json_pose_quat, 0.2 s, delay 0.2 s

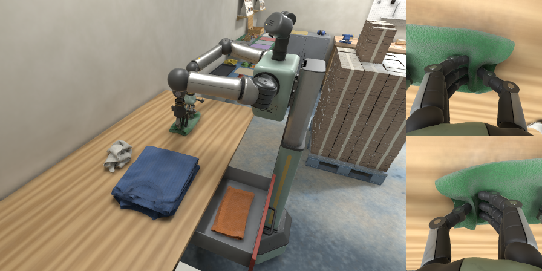R 544 -43 886, -1 3 -100, -10 100 3, 13, tips 0 -14 141, 23 16 145, 0 17 145, -23 17 145. L 528 118 886, 0 -3 -100, -8 100 -3, 14, tips 0 13 142, 23 -18 145, 0 -18 145, -23 -18 145. Base. Camera -59 1190 1635, 32 -77 -55, -92 -40 3
{"right": {"position": [0.544, -0.043, 0.886], "rotation": [0.004, 0.048, -0.999, -0.013], "gripper": 0.013, "thumb": [0.000, -0.014, 0.141], "index": [0.023, 0.016, 0.145], "middle": [0.000, 0.017, 0.145], "ring": [-0.023, 0.017, 0.145]}, "left": {"position": [0.528, 0.118, 0.886], "rotation": [0.000, 0.040, -0.999, 0.017], "gripper": 0.014, "thumb": [0.000, 0.013, 0.142], "index": [0.023, -0.018, 0.145], "middle": [0.000, -0.018, 0.145], "ring": [-0.023, -0.018, 0.145]}, "base": [0.000, 0.000, 0.000]}

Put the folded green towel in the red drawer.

{"right": {"position": [0.544, -0.041, 0.885], "rotation": [0.004, 0.047, -0.999, -0.012], "gripper": 0.000, "thumb": [0.000, -0.007, 0.140], "index": [0.023, 0.011, 0.145], "middle": [0.000, 0.010, 0.144], "ring": [-0.023, 0.011, 0.145]}, "left": {"position": [0.529, 0.116, 0.885], "rotation": [0.001, 0.040, -0.999, 0.016], "gripper": 0.000, "thumb": [0.000, 0.007, 0.141], "index": [0.023, -0.012, 0.145], "middle": [0.000, -0.012, 0.145], "ring": [-0.023, -0.013, 0.145]}}
